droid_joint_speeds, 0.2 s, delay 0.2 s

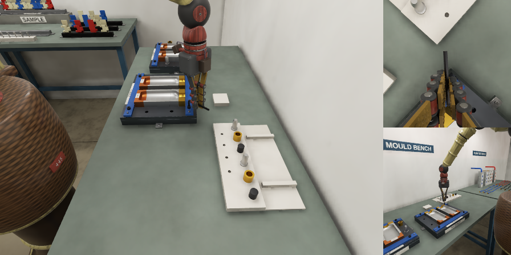R joints -23 26 33 84 -3 35 64, 593 234 84, 3 -1 -100, -62 -78 -1, 4. Torso joints 320. Camera 629 -333 481, -7 74 -67, 100 9 -1

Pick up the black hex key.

[0.00, 0.01, 0.00, -0.01, 0.00, 0.00, 0.00, 1.00, 0.000]
